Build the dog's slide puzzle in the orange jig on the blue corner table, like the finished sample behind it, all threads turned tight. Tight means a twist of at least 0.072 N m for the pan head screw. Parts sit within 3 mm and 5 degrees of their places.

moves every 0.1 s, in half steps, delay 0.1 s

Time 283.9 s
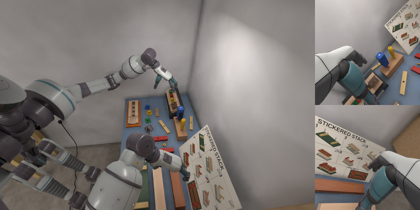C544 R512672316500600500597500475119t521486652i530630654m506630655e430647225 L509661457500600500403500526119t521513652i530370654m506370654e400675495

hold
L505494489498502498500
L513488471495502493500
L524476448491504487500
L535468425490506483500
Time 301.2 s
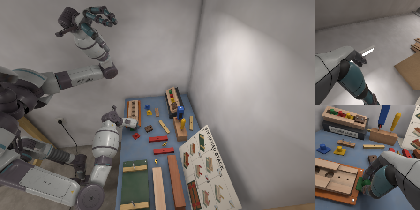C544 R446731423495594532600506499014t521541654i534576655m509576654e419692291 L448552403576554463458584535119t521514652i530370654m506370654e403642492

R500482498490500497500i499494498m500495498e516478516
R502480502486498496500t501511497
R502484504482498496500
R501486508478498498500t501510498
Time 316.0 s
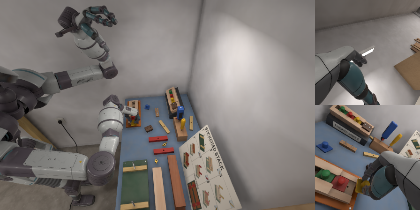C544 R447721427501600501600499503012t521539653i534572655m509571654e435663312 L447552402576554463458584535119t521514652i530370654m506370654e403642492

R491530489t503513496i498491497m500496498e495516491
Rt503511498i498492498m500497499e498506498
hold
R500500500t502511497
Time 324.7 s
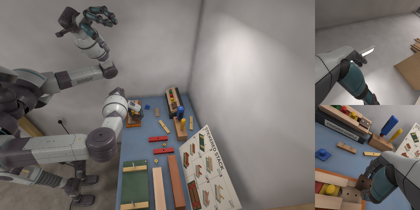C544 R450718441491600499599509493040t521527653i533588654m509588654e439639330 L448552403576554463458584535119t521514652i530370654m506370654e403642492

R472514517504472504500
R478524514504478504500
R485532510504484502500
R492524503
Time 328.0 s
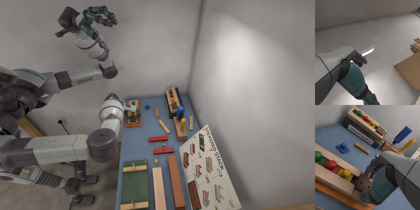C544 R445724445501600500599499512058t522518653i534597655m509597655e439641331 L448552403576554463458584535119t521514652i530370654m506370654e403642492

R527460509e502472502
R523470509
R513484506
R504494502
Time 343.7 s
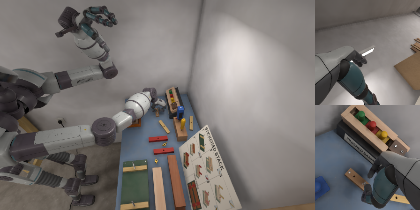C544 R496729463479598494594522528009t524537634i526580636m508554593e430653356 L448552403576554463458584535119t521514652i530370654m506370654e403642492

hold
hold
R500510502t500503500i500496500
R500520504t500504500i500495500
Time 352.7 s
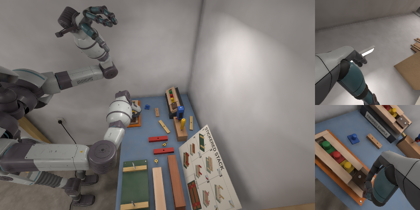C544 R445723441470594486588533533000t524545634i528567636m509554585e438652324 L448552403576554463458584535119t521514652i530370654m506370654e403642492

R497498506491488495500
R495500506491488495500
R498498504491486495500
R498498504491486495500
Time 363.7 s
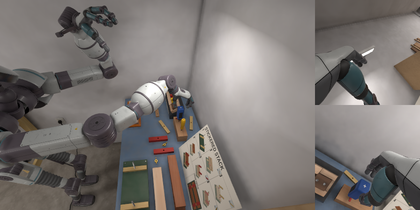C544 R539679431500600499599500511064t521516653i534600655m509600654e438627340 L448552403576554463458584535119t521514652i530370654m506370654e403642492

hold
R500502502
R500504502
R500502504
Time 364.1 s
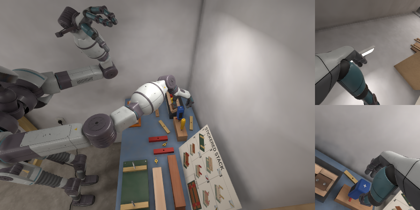C544 R539679431501600499599500511064t521516653i534600655m509600654e438627339 L448552403576554463458584535119t521514652i530370654m506370654e403642492

hold
R500500502
hold
hold
R498522498502502500500t500503500i500496500m500497500
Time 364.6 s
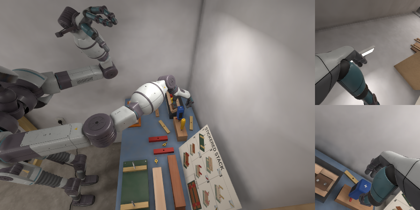C544 R539679431501600499599500511064t521516653i534600655m509600654e438627340 L448552403576554463458584535119t521514652i530370654m506370654e403642492

R496544496t500505500i500495500m500495500
R497564494i500495500m500495500
R500564496t500504500i500495500m500495500
R500560498t500504500i500495500m500495500
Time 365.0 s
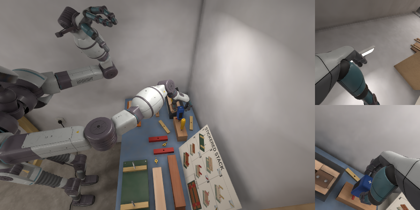C544 R539690430500600500599500510053t522521653i533594655m509595654e438634338 L448552403576554463458584535119t521514652i530370654m506370654e403642492

R500552500i500494500m500495500e498522504
R500530502t500504500i500494500m500495500e498508502
Rt500504500i500494500m500495500
Rt500504500i500494500m500495500
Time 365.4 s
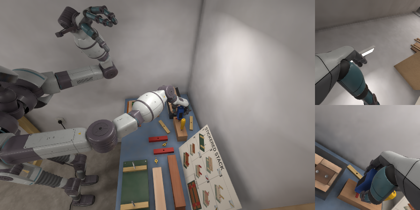C544 R539697431500600500599500510043t522525653i534587655m509588654e438636339 L448552403576554463458584535119t521514652i530370654m506370654e403642492

Rt500504500i500499500m501500500
Rt499500500i500498500m500499500
Rt500508499i499494499m500496499
Rt501517496i499489497m499491497
Rt502524494i499487496m499488496
hold
Rt502524494i498486496m500488496
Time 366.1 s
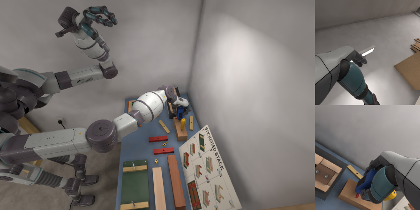C544 R539697430500600500599500510036t522528653i534585654m509586654e438636339 L448552403576554463458584535119t521514652i530370654m506370654e403642492

R500498498
R500496496
hold
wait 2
R498474500
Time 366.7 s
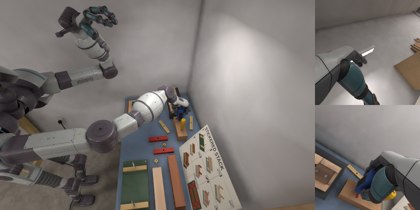C544 R539697430500600500599500510036t522528653i533584654m509585654e438636338 L448552403576554463458584535119t521514652i530370654m506370654e403642492

R498450500
R500420500
R496408500
R488414501
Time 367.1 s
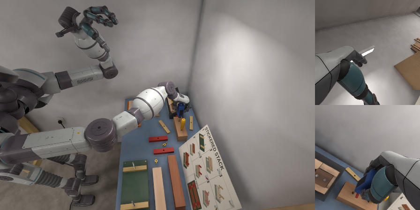C544 R539684430500600500599499510036t522528653i533584654m509585654e438630338 L448552403576554463458584535119t521514652i530370654m506370654e403642492

R473430505e504460482
R442462512e506472462
R409484518500500502500e507484453
R393502518e507498453
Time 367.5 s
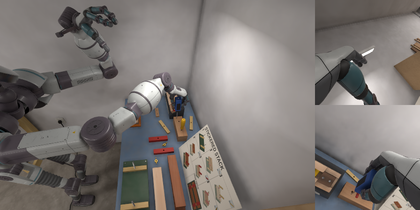C544 R528675432501600500599499510036t522528653i533584654m509585654e439625331 L448552403576554463458584535119t521514652i530370654m506370654e403642492

R389504520e504498460
R389510520e503502470
R389510520e502500478
R389510522e500500482
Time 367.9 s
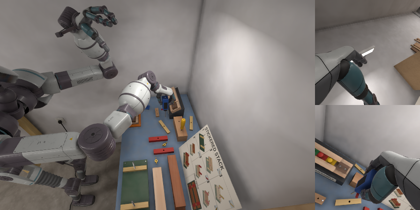C544 R505676436501600501599499510036t522528653i533584654m509585654e440625323 L448552403576554463458584535119t521514652i530370654m506370654e403642492

R389508522e501500494
R391504520e500500498
R389506520e500502504
R389502522e499500510
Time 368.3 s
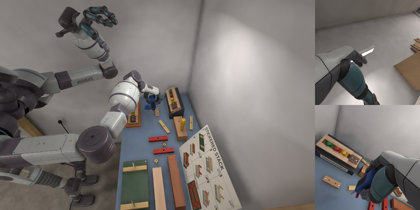C544 R483678440501600501599499510036t522528653i533584654m509585654e440625322 L448552403576554463458584535119t521514652i530370654m506370654e403642492

R389502524e498498516
R389502522e498500520
R389502522e497500526
R393506520e497502530
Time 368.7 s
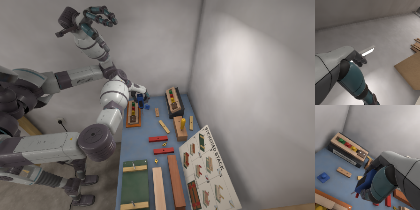C544 R460678444501600501599499510036t522528653i533584654m509585654e440625325 L448552403576554463458584535119t521514652i530370654m506370654e402642492

R399512521e496506536
R426520516e497512528
R452526511e498516520
R481520504e499512510
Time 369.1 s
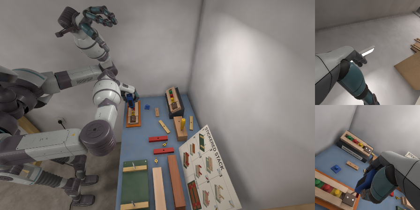C544 R444682447500600500599500510036t522528653i533584654m509585654e439627331 L447552403576554463458584535119t521514652i530370654m506370654e402642492

R494506501e500504504
hold
hold
hold
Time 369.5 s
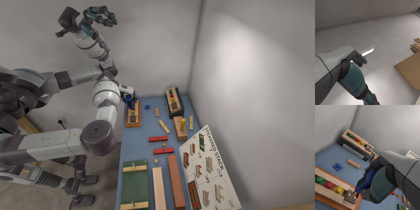C544 R444683447500600500599500510036t522528653i533584654m509585654e439628331 L448552403576554463458584535119t521514652i530370654m506370654e403642492

R496504502
R496510502
R496514502
R498512500
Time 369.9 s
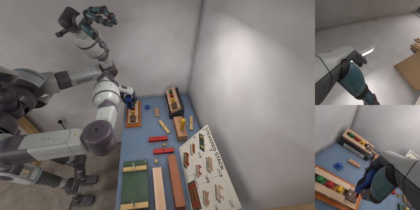C544 R443685448500600500599500510036t522528653i533584654m509585654e439629331 L448552403576554463458584535119t521514652i530370654m506370654e403642492

R498512500
R500512500
R500514500
R500514500
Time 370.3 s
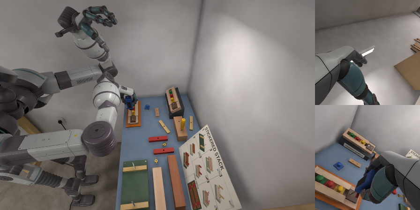C544 R443686448500600501599500510036t521528653i533584654m509585654e439630331 L447552402576554463458584535119t521514652i530370654m506370654e402642492

R500512500500502502500
hold
hold
hold
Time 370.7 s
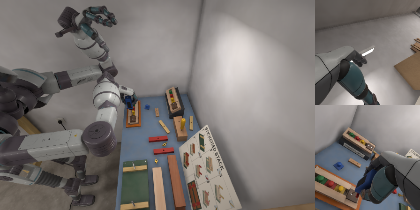C544 R443686448500600501600500510036t521528653i533584654m509585654e439630332 L447552403576554463458584535119t521514652i530370654m506370654e402642492

R500512500
hold
R500512500498502500500
hold
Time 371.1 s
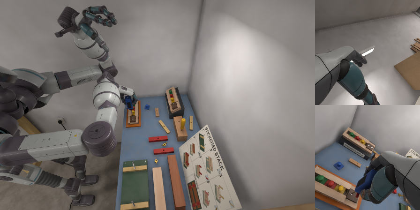C544 R443687448500600501600500509036t521528653i533584654m509585654e439630332 L447552402576554463458584535119t521514652i530370654m506370654e402642492

hold
R502512500
hold
hold
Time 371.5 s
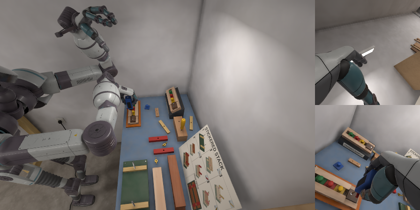C544 R443687448500600500600500509036t521528653i533584654m509585654e439630332 L447552402576554463458584535119t521514652i530370654m506370654e402642492

R500512500500502502500
hold
hold
hold
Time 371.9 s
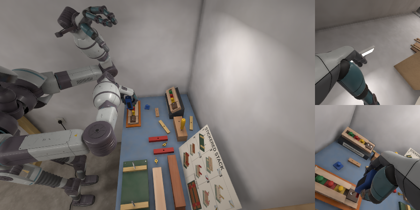C544 R443687448500600501600500508036t521528653i533584654m509585654e439631332 L447552403576554463458584535119t521514652i530370654m506370654e403642492

hold
R500512500t503525493i499487497m499490497
hold
R500512500500502500500
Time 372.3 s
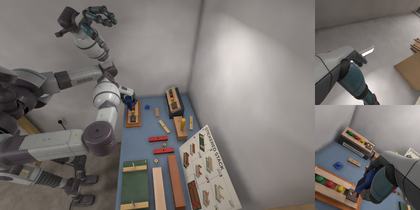C544 R443687448500600501600500508036t521528653i534584654m509585654e439631332 L447552402576554463458584535119t521514652i530370654m506370654e403642492

hold
hold
R500512500
hold
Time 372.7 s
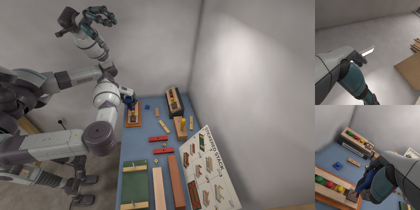C544 R443687448500600501600500507036t522528653i534584654m509585654e439631332 L447552403576554463458584535119t521514652i530370654m506370654e403642492

R500512500
hold
R500512500498502502500
hold
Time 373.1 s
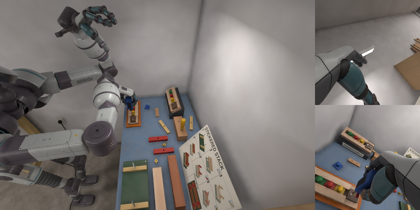C544 R443687448500600500600500506036t522528653i534584654m509585654e439631333 L447552402576554463458584535119t521514652i530370654m506370654e403642492

hold
R500512500
hold
R500512500
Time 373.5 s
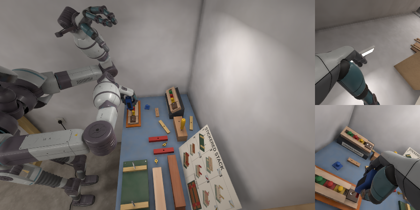C544 R443688448500600500600500506036t522528653i534584654m509585654e439631333 L447552403576554463458584535119t521514652i530370654m506370654e403642492

R500512500500502502500
hold
R500514500
hold
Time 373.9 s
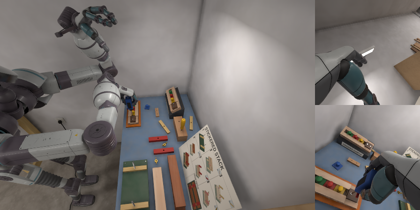C544 R443688448500600501600500505036t522528653i534584654m509585654e439631333 L447552403576554463458584535119t521514652i530370654m506370654e403642492

R500512500
hold
R502500500500500500500t508525494m499488497
Rt513526495i498491498m498486497
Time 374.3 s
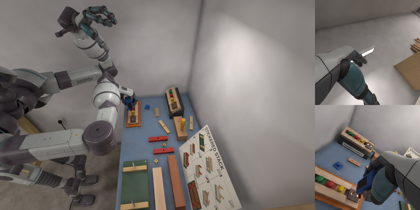C544 R443688449500600500600500507036t513528652i534580654m510587654e439631333 L447552403576554463458584535119t521514652i530370654m506370654e402642492

hold
Rt516526494i498492498
hold
R502502498500502502500t517527494m498486496
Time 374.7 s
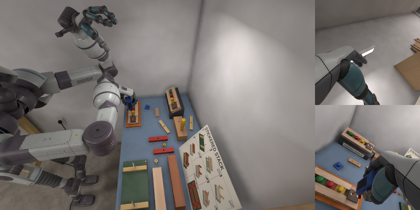C544 R443688448501600501600499508036t513527652i534581654m510587655e439631333 L447552403576554463458584535119t521514652i530370654m506370654e403642492

R502500498500494502500
R500502498500486502500t518527494
R500502498500482502500
R502502500500480502500
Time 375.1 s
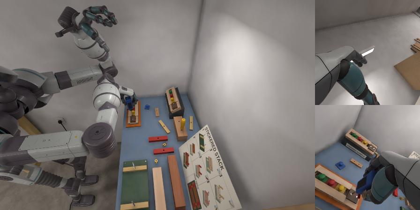C544 R443688448500600500598500519036t518527653i534582654m509586654e439631329 L447552403576554463458584535119t521514652i530370654m506370654e403642492

R502502500500480500500
R500502502500480500500t513527493i498489497m499488496e502496480
R500502500500480500500
R500502500500480502500
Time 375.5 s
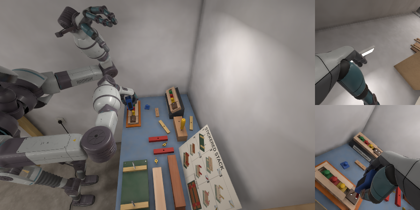C544 R443687448500600500594500535036t524528653i533584655m509584654e440630325 L447552403576554463458584535119t521514652i530370654m506370654e402642492

hold
Rt505526493i498486496m499491497
hold
hold
R500502500500490500500t503526493m500491497
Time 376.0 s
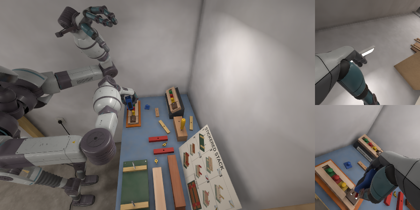C544 R443688448500600500592500540036t526528653i533585655m508584654e440631323 L447552403576554463458584535119t521514652i530370654m506370654e402642492

R500502500500478500500
R502502500502474500500e501498474
R500502500502476502500t501526493
R500502500500484502500
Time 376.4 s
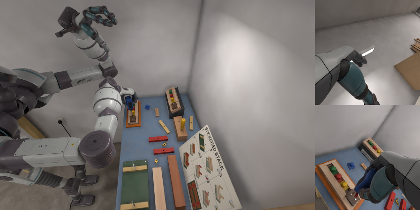C544 R443687448500600501584500554036t527528653i533585655m508583654e440630319 L447552402576554463458584535119t521514652i530370654m506370654e402642492

Rt500525493
hold
hold
R500492500t499525493
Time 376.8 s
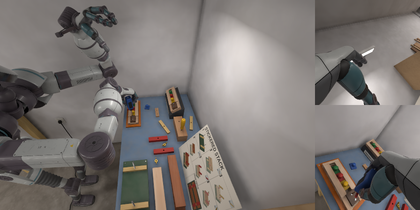C544 R443688448500600500583500556036t526528653i533585655m508584654e440630318 L447552403576554463458584535119t521514652i530370654m506370654e402642492

R500484500500502500500
R500484500
hold
Rt500525494i500486497
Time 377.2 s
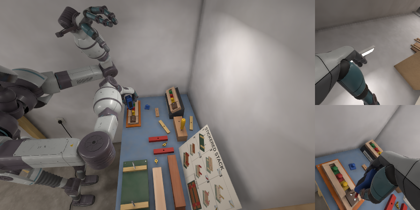C544 R443686448500600500583500556036t524528653i533585655m508584654e440630318 L448552403576554463458584535119t521514652i530370654m506370654e402642492

hold
hold
R500490500
R500484500500504500500t500525493
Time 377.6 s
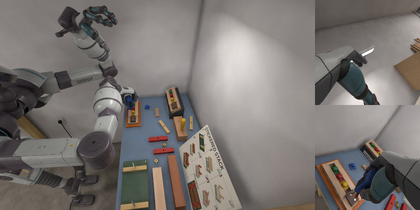C544 R443685448500600500583500556036t523528653i534584655m509585655e440629318 L448552403576554463458584535119t521514652i530370654m506370654e402642492

R500484496500514500500
R501494492500526500500
R501498490500532500500e500492522
R503498490498534500500e499490526
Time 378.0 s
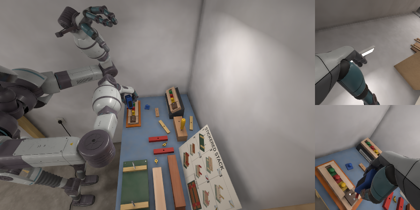C544 R443684447499600501591500542036t522528653i534584655m509585655e440628321 L448552403576554463458584535119t521514652i530370654m506370654e402642492

R503496490498534500500e499492526
R503496492498534500500e497496530
R503498490498534502500e497498528
R503496490498532502500e497498524
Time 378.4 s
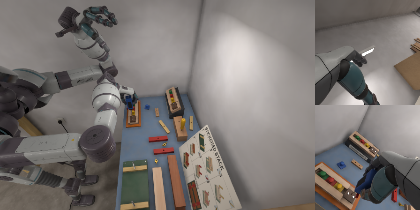C544 R444683445499600500598501519036t522528653i534584655m509585655e440627326 L448551403576554463458584535119t521514652i530370654m506370654e402642492

R502500482498520500500e499500506
R503500476e502500486
R504500480e502498484
R501500490
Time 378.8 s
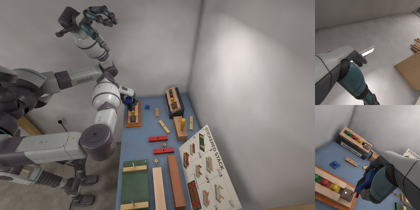C544 R445684441499600500599501510036t522528653i534584655m509585655e440628326 L448552403576554463458584535119t521514652i530370654m506370654e402642492

hold
hold
hold
hold
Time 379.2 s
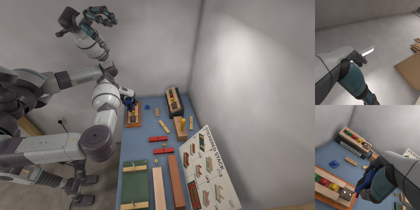C544 R445684441499600499599501510036t522528653i534584655m509585655e440628325 L448552403576554463458584535119t521514652i530370654m506370654e403642492

R500502500
R500508500
R498512502
R498512502500502500500
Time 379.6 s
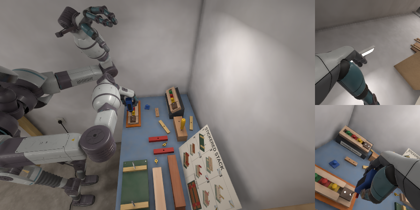C544 R445685441499600499599501510036t522528653i534584655m509585655e440629325 L448552403576554463458584535119t521514652i530370654m506370654e403642492

R500512502
R500512500
R500514498
R500514498
